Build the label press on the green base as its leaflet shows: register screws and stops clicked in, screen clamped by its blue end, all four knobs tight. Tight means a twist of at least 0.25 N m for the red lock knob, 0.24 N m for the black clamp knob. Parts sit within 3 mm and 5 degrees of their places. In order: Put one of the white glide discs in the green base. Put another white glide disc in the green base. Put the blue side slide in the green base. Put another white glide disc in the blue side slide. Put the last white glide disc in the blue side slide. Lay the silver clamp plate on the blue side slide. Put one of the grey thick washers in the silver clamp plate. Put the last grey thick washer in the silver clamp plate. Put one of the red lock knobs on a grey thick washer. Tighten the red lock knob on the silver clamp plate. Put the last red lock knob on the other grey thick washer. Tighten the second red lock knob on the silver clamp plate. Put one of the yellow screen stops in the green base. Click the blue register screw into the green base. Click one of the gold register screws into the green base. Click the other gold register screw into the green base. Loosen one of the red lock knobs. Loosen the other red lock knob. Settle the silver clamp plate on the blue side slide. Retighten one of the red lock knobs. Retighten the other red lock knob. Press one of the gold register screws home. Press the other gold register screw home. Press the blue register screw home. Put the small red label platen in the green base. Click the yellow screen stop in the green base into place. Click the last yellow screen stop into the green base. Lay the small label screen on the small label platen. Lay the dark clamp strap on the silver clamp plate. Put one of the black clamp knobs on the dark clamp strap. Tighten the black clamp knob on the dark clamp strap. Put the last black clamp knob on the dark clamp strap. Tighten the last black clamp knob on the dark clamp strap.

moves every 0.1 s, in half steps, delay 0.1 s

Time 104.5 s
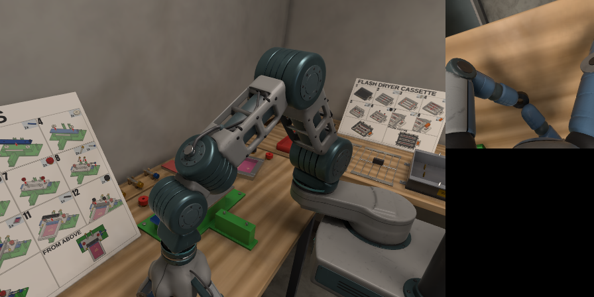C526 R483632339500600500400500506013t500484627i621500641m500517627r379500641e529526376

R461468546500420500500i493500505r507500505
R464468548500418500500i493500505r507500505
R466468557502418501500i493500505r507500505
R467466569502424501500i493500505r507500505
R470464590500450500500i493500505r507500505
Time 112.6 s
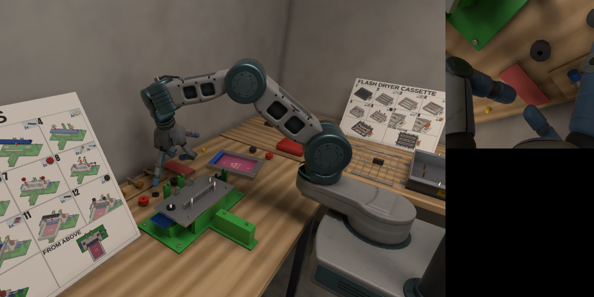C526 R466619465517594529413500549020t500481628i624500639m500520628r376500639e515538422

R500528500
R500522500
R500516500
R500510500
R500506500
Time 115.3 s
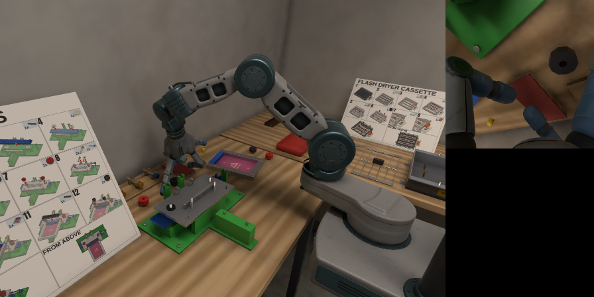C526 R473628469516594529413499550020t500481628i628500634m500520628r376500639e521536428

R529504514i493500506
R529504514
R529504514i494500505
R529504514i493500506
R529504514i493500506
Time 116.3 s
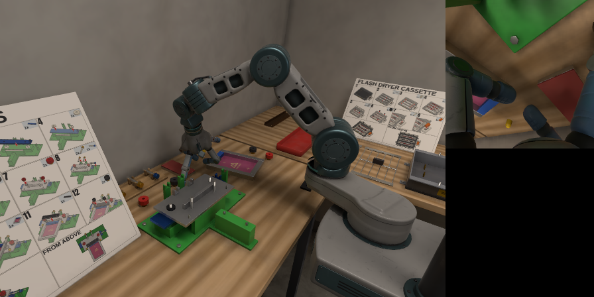C526 R486628477515595528413499549020t500481628i624500638m500520628r376500639e531530434

R508504529
R506506528i494500505
R501506524i495500505
R494504520
R488504518
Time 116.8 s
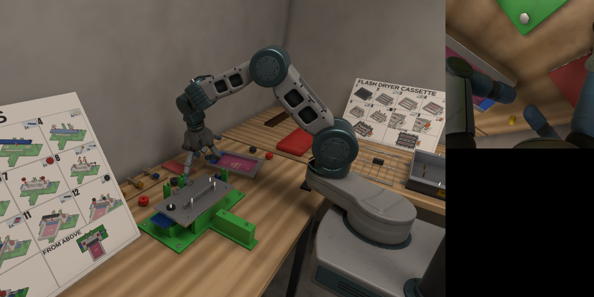C526 R487628483516595528413500549020t500481628i624500638m500520628r376500639e531531437

R487504516i496500504
R492504512i494500505
R497502505i494500505
R498488503i495500505
R501470503i496500503
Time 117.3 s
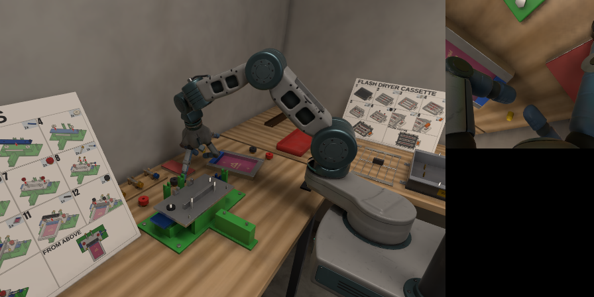C526 R485628486516595528413500549020t500481628i623500639m500520628r376500639e529533438

R500456500i499500500
R498450499i504500496
R498468499i505500496
R500488500
hold
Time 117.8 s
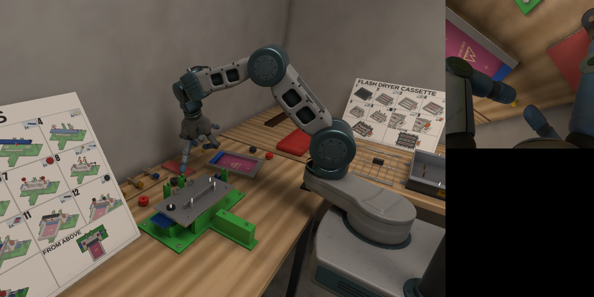C526 R485618486516594530413499549020t500481628i622500640m500520628r376500639e530530436

hold
R491494487498498499500t500496500m500503500
R482494472494496501500
R469514449481488507500
R459538431469478511500
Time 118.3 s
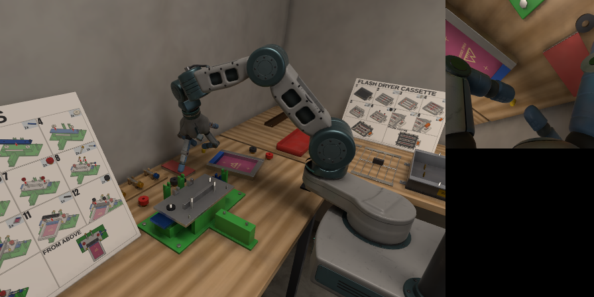C526 R483617483516595528412500548025t500478628i624500639m500522628r376500639e529530434

R456552424461472516500
R456554424462472518500
R466546435471480515500
R475534453485490509500e500516512
R486518474492496505500e500512507
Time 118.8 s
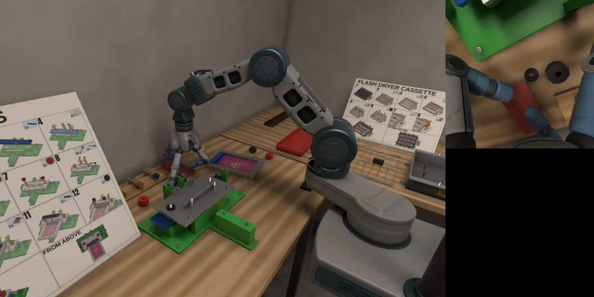C526 R472629464502600503404501528027t500477628i624500638m500523628r376500638e531532438

hold
hold
hold
R500512500
R500524500
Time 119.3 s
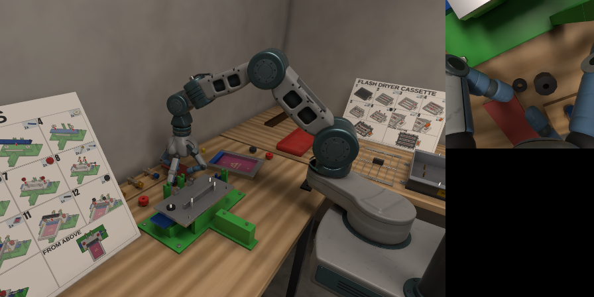C526 R470631461500600500404500527027t500477628i624500638m500523628r376500638e531533439

R500528500
R500524500
R500518500
R500514500
R500514500
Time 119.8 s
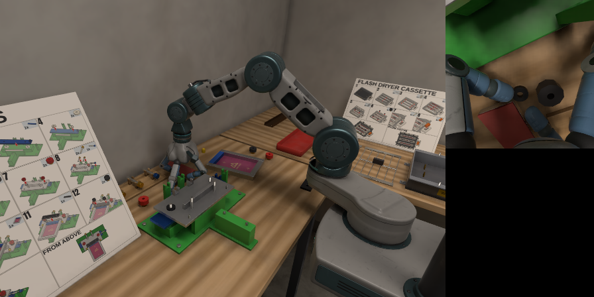C526 R470637461500600500404500527027t500477628i624500638m500523628r376500638e529536440

R502516501
R502520501
R500524500
R501522498
Rt500505500m500495500
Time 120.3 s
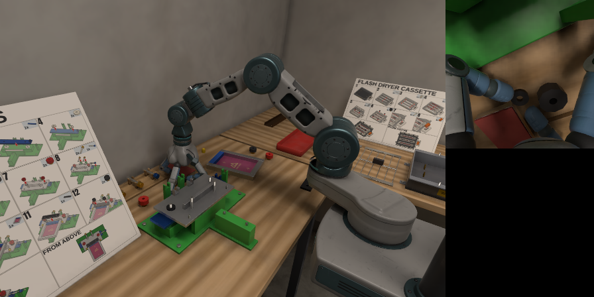C526 R470640461500600500404499527027t500477628i627500635m500523628r373500635e528537440

hold
R502518501498500499500t500505500m500495500
Rt500505500m500495500
Rt500505500m500495500r504500504
Rt500505500m500495500
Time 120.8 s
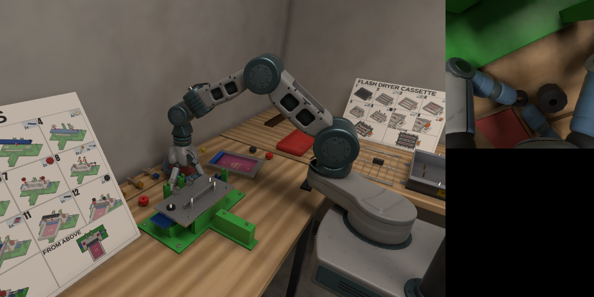C526 R470640461499600500404499527015t500483628i628500634m500517628r372500634e528537440

Rt500501498m500498498
Rt500502497i494500506m500496496r506500506
Rt500503496i493500507m500495495r507500507
Rt500503497
hold
